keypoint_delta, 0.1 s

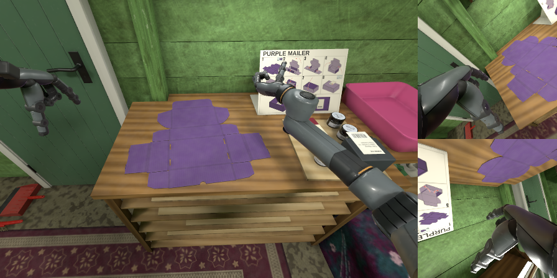R 220 313 675, 8 -39 92, -80 52 29, 71, tips 17 -13 122, 29 105 124, 6 44 75, -13 40 67. L -359 269 357, 0 100 0, 0 0 -100, 71, tips 17 13 122, 29 -105 124, 6 -44 75, -13 -40 67. Base. Head 0 45. Camera 582, 0 71 71, 100 0 0

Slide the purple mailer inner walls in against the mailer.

R508521526591639483583574504t500500500i500500500m500500500r500500500 L500500500499501495500501504t500500500i500500500m500500500r500500500 B500500500
